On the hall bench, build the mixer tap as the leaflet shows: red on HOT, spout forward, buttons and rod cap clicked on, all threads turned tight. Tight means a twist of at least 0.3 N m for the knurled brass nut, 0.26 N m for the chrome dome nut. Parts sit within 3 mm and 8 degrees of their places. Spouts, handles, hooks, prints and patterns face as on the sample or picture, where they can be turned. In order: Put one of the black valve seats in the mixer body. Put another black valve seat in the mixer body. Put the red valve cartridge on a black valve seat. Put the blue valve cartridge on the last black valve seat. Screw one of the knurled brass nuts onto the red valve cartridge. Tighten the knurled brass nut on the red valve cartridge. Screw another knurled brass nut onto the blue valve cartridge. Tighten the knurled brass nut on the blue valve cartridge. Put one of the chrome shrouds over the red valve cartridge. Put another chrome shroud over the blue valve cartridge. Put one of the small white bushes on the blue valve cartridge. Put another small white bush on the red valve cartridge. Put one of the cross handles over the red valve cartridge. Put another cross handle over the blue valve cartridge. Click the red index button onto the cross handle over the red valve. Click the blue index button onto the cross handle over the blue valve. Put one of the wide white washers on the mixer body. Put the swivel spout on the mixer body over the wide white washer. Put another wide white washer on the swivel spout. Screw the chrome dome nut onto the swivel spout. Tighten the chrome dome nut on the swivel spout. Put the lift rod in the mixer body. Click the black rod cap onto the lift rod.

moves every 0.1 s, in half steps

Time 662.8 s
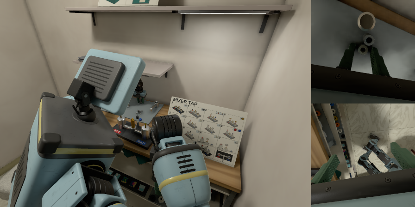C530 R507622333500600500470500404110e517597262 L469671544506598521596500472033e395617501

hold
hold
hold
L500498500
L500488500
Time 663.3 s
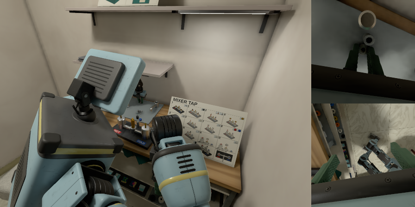C530 R507622333500600500470500404110e517597262 L469671544506598521596500472019e395617501

L500476500
L502470499
L502472499
L500484500
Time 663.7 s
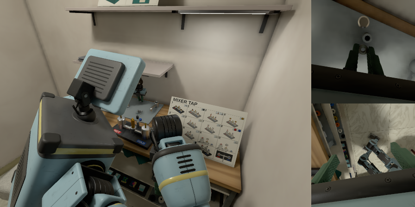C530 R507622333500600500470500404110e517597262 L469665544506597521596500472019e395615501

hold
L500500500
hold
L501498497
L503496479
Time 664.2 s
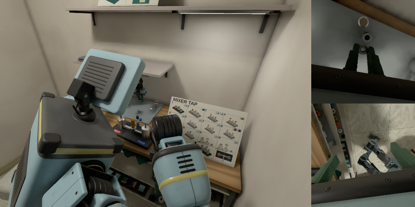C530 R507622333500600500470500404110e517597262 L469664544506598521596500472019e395615501

L506492455
L509490424
L510488401498500501500e487490502
L512490390e488488501
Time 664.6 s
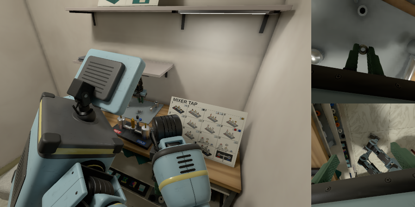C530 R507622333500600500470500404110e518598262 L471662529506597522596500472019e392614501

L511492388
L513492387
L513488387
L514484389
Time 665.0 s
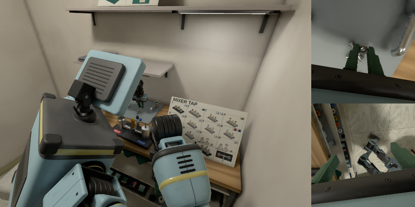C530 R507622333500600500470500404110e518598263 L473660505506597522596500472019e393612501

L517478389
L517472389
L516468392e546476490
L517462397e556472486
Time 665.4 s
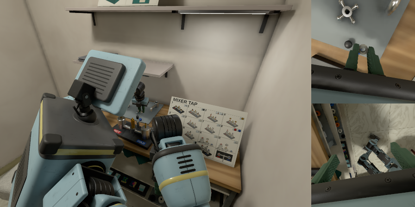C530 R507622333500600500470500404110e518598263 L476655482506598521596500472019e402609499

L519456397e561470480
L518454398e565468475
L519450400e562454470
L519452400e562444463
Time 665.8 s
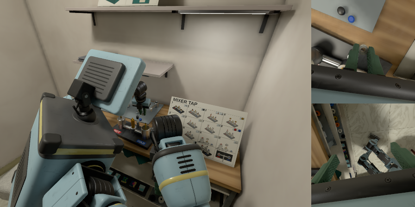C530 R507622333500600500470500404110e518598263 L480645460506598521596500472019e415601494

L521456399e564448456
L522466398497500499500e562444448
L520478402e555446446
L512490419e546464454
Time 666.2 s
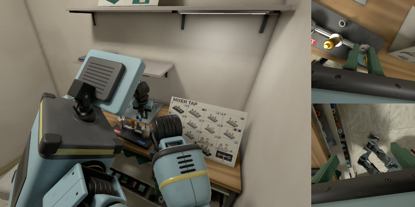C530 R507622333500600500470500404110e518598263 L485637438506598521596500472019e428589483

L508500441
L505504472
L502502492
L500500500
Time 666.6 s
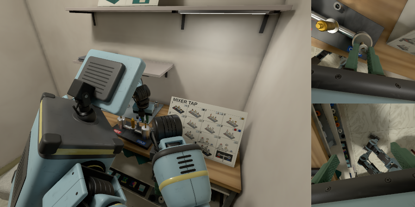C530 R507622333500600500470500404110e518598263 L486637430506598520596500472019e433587479

hold
hold
L501508502
L501514502
L501516502
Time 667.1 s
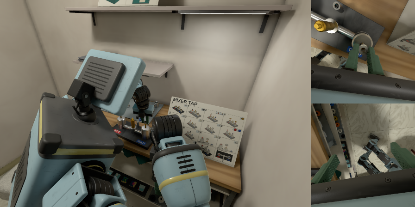C530 R507622333500600500470500404110e518598263 L486639430506598520596500472019e433588479

L500516500
L500522500
L500528500
L500530500
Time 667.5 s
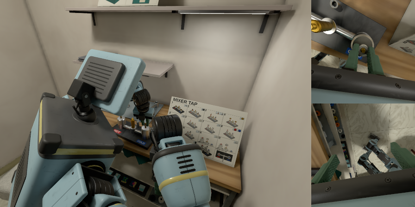C530 R507622333500600500470500404110e518598263 L486644430506598520596500472019e434591480

L500528500
L500524500
L500516500
L500508500
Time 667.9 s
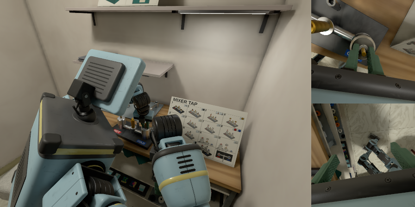C530 R507622333500600500470500404110e518598263 L486648430506598520596499472019e435593480

L498506501501500502500
hold
hold
L500506500500500500515
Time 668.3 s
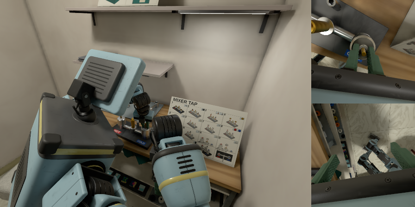C530 R507622333500600500470500404110e518598263 L486648430506598521596500472019e435593480

hold
hold
hold
L497492502
L497474502
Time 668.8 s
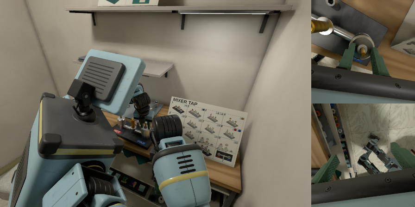C530 R507622333500600500470500404110e518598263 L486648430506598521596500472034e435593480

L500458500
L500452500e493470493
L497460509500498500500
L493476529497494499500
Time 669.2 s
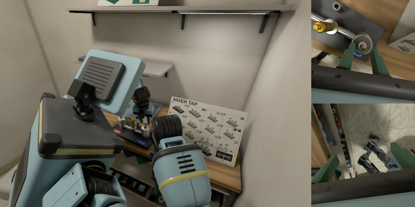C530 R507622333500600500470500404110e518598263 L485639431506598521596500473034e433588480

L484494552497490499500
L472506570497486499500
L460516580496484498500
L450526587495480496500
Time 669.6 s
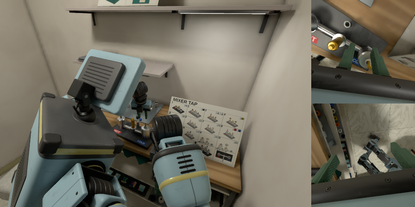C530 R507622333500600500470500404110e518598263 L481639442505598519598499481034e421591488

L445534590494478499500e407530549
L445536590494478499500e406528540
L446536588496478498500
L446536588496476498500
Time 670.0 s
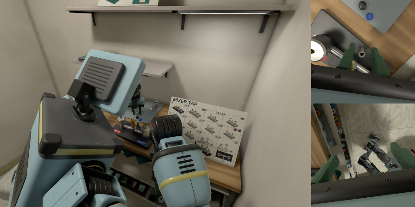C530 R507622333500600500470500404110e518598263 L470646462504599516600496497034e401598498

L446538588494474499500
L447534589494472499500
L449532593496472498500
L451530594496470498500e418522500
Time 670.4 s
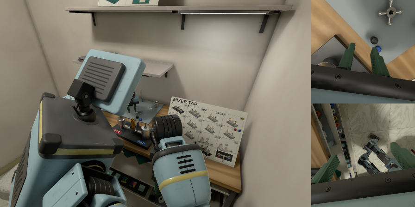C530 R507622333500600500470500404110e518598263 L457655484503599512598495519034e382607501

L451526594496468498500
L452520596496468498500
L452518596494468499500
L453514598494466499500
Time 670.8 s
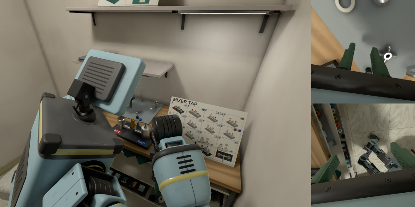C530 R507622333500600500470500404110e518598263 L446659504502600508591495542034e368611500

L453510598496464498500
L454506599497462499500
L453504598497462499500
L454500596497462499500e493498500
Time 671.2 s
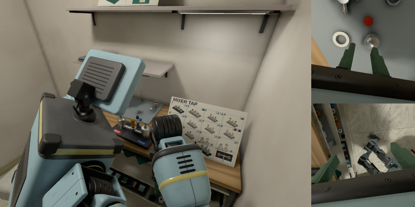C530 R507622333500600500470500404110e518598263 L436661526501600505576496565034e362613498

L456500595496462501500e503494501
L458500594496462501500e512494504
L458504591497462499500e518500505
L460504590498462501500e527500508
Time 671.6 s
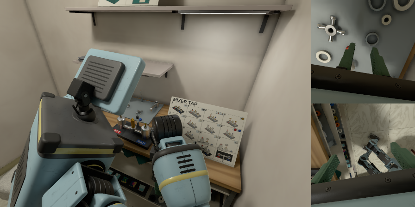C530 R507622333500600500470500404110e517597262 L427661546500600502554498584034e364612499

L465506580498468501500e533498509
L474506561498476501500e532496507
L484504537500484500500
L496502515
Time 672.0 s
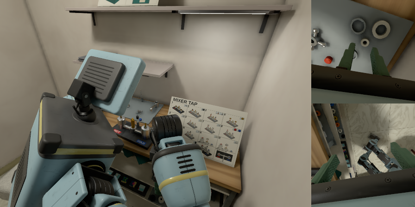C530 R507622333500600500470500404110e518598263 L420662559500600500536500593034e371612500

hold
hold
hold
L501512502
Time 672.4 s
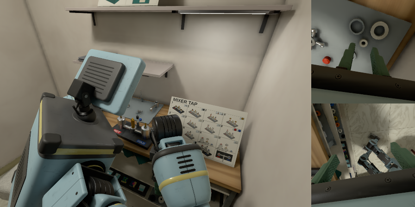C530 R507622333500600500470500404110e518598263 L420663560500600500536500593034e371612500

L501524502
L501530502
L500526500
L500524500
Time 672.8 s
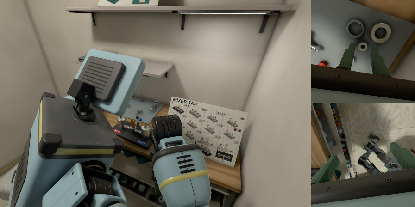C530 R507622333500600500470500404110e518598263 L421667560499600500536500593034e371614500

L500522500
L500514500
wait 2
L500498500500500500482
hold
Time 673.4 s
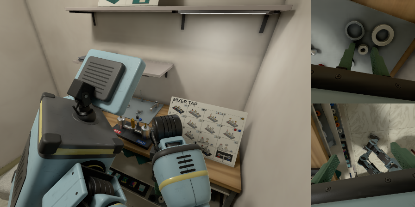C530 R507622333500600500470500404110e518598263 L421671560500600500536500593034e371614500

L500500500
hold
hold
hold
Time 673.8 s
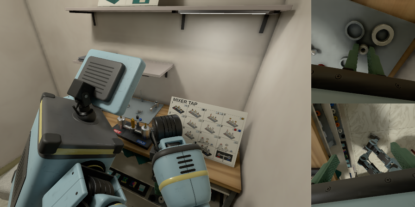C530 R507622333500600500470500404110e518598263 L421671560500600501536500593020e371614500

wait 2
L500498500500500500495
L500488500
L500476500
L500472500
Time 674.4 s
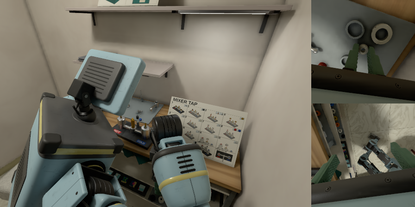C530 R507622333500600500470500404110e518598263 L421668560500600501536500593020e371614500

L500474500
L500482500
hold
hold
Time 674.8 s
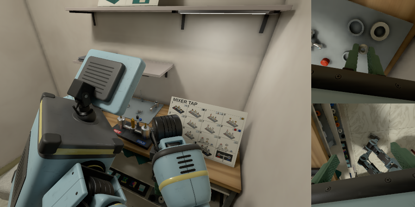C530 R507622333500600500470500404110e518598263 L420665560500600501536500593019e371613500

hold
L504496481
L510492457
L513486431
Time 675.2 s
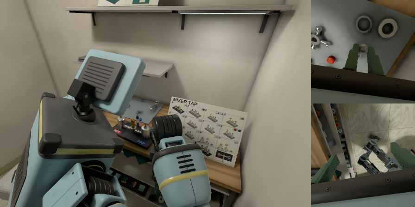C530 R507622333500600500470500404110e518598263 L422664554499600501536499593019e368613500

L517486408
L519490397498500501500
L519496393
L519496393
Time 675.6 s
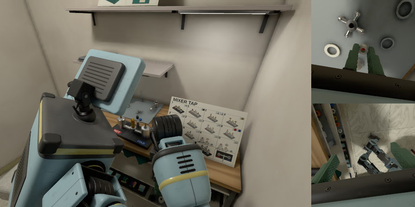C530 R507622333500600500470500404110e518598263 L426662532499600501536499593019e358614497

L517494394
L519492393
L519486393
L520480394
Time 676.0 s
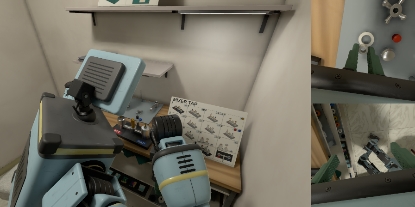C530 R507622333500600500470500404110e518598263 L429659509499600501536499593019e354614496

Re500502500 L521474399e509486503
L522466400
L523456402
L522450405
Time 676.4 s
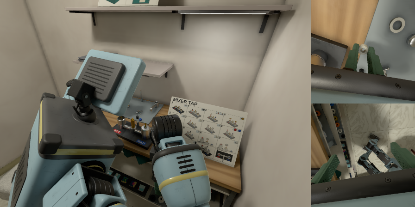C530 R507622333500600500470500404110e518598263 L434651488499600501536499593019e357611497

L525446408
L525446408
L526448410e561456507
L527458412e564456505
